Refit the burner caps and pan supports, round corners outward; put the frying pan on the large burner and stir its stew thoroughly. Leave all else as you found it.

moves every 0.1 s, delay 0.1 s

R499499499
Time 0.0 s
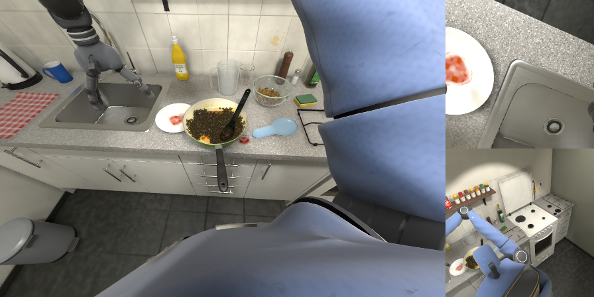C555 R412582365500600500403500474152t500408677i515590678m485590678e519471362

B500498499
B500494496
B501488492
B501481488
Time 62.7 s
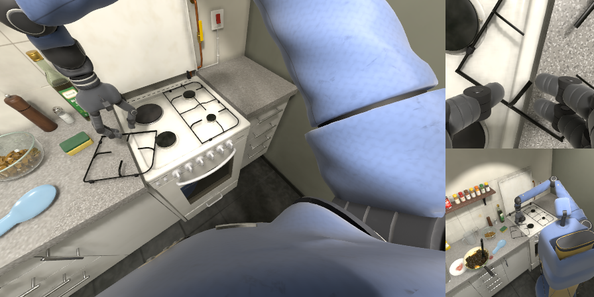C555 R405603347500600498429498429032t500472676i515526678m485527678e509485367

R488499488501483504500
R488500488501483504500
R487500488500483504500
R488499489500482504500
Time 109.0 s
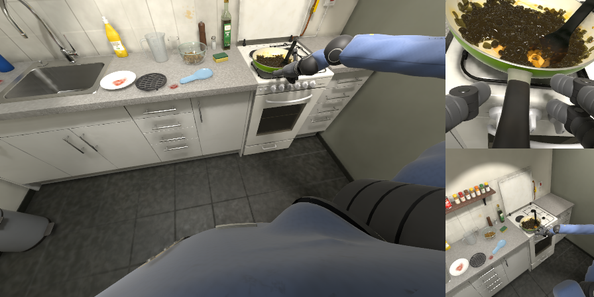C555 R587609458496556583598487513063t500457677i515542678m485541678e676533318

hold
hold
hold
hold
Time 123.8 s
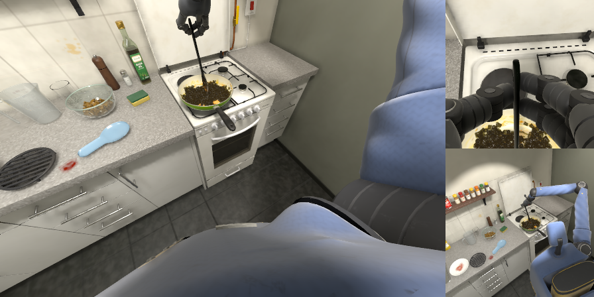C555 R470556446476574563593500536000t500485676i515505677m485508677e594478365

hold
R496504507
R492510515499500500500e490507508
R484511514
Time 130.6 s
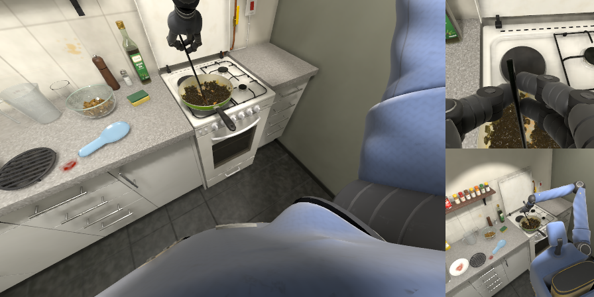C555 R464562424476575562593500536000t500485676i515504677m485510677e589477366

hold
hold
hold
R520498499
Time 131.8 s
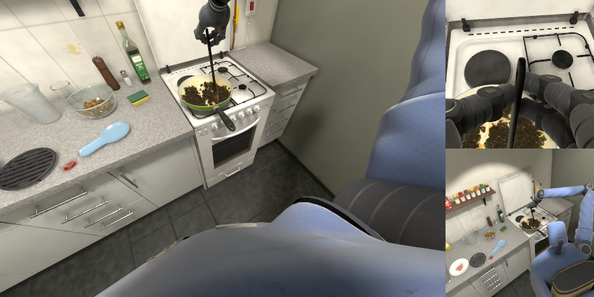C555 R487562442476575562594501535000t500485675i515507678m485507677e610485362

R481497540e476506514
R470498533502500500500e468504516
R462498524e463502515
R457498512
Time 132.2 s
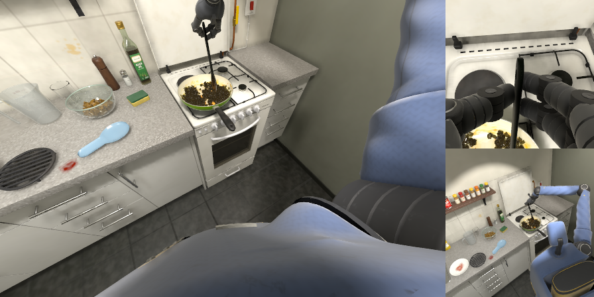C555 R481562460477576561594500535000t500486675i515507678m485508677e600487367

R455497500
R456497488
R461498478t500521490i500479489m500485494
R470499468
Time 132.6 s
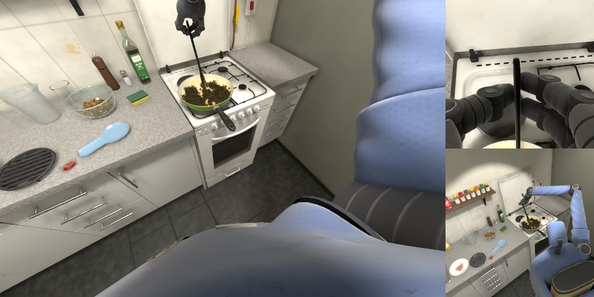C555 R462562462477575562594500535000t500486675i515506678m485509677e583486372

R479498460
R492499456m500483492e499491495
R505499456
R518498461
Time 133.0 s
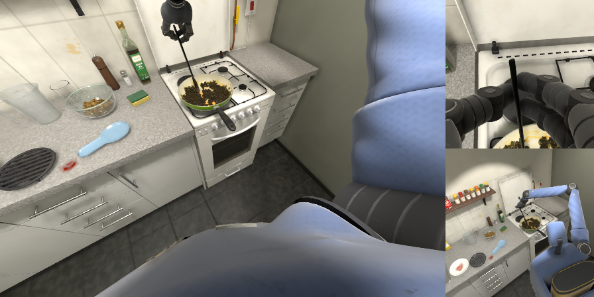C555 R453562446477574563594500535000t500485676i515505677m485510678e577481371

R529499469
R536500482
R539500497
R534500513e534510495
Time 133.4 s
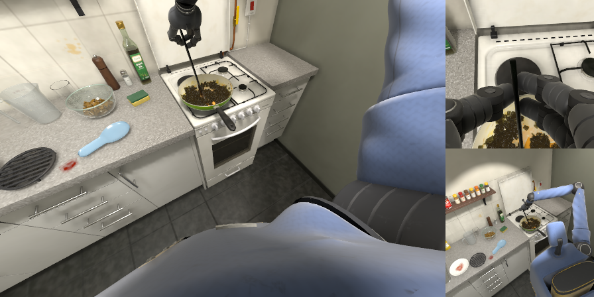C555 R465562434476574563594500535000t500485676i515505677m485509677e590480367

R525499525e523510498
R510499531e508510503
R496499531m500486493e495509507
R485498523e484505508
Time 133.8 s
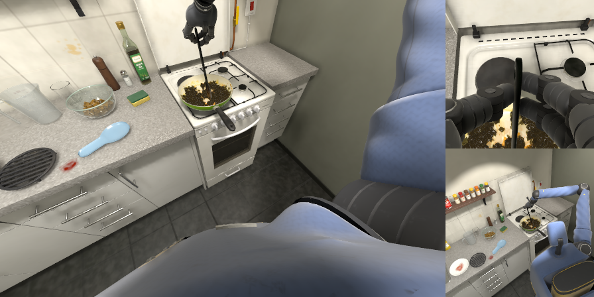C555 R476562443476575562594501535000t500485676i515506678m485508677e599484366

R479497514
R478497502
R481498493
R485498488
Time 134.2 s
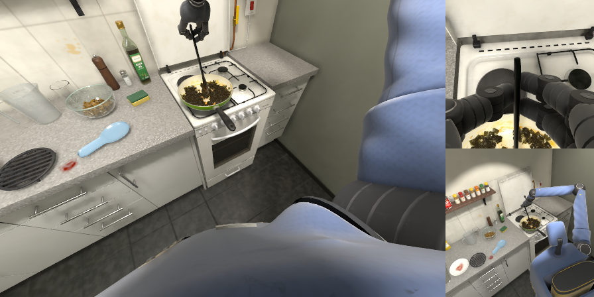C555 R468562450477575562594500535000t500485676i515506678m485508677e591484369

R490498486
R493499483
R495499480
R503499478
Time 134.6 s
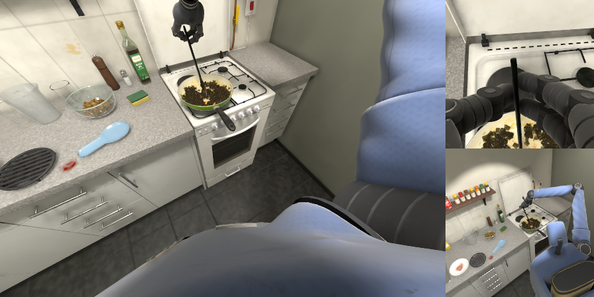C555 R464562445477575562594500535000t500485676i515505677m485509677e588483369

R513499479
R523499487e525501493
R530498497
R529498512
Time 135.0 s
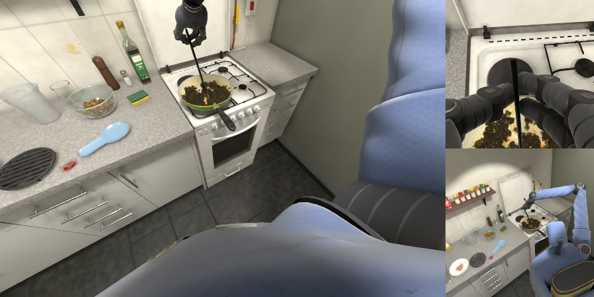C555 R469562437477574563594500535000t500485676i515505677m485509677e594481367

R523499526
R508500538
R492499543i500478488m500486494
R475498537e471504512
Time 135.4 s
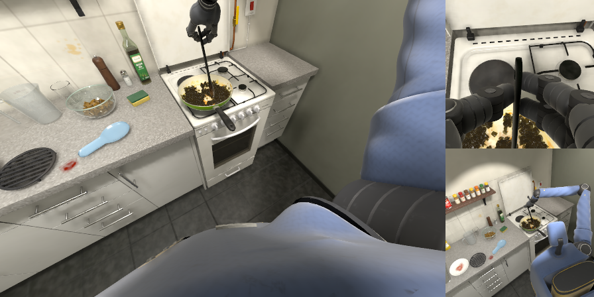C555 R478562448476575562594500535000t500485676i515506678m485508677e601486367

R462498526e461500513
R454496510e458499512
R453497494e460499509
R459498478e467497505
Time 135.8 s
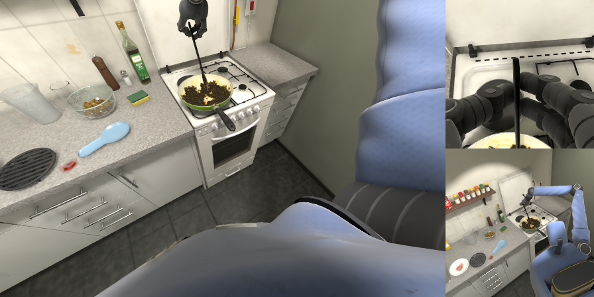C555 R464562460477575561594500535000t500485676i515505678m485509677e585486371

R466498466e476495502
R477498457e486493499
R489499453i500480489m500483492e496492496
R503499452
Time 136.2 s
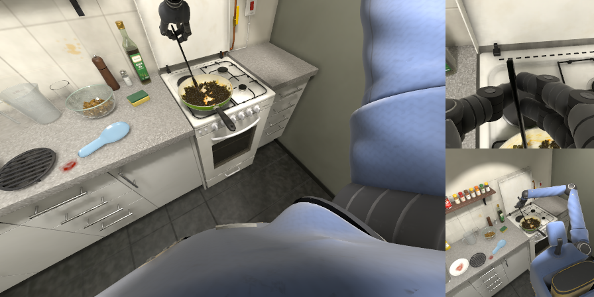C555 R450562448477574563594500535000t500485676i515504677m485510678e574482372

R515499454
R527500462
R535499471
R541499482e542503491
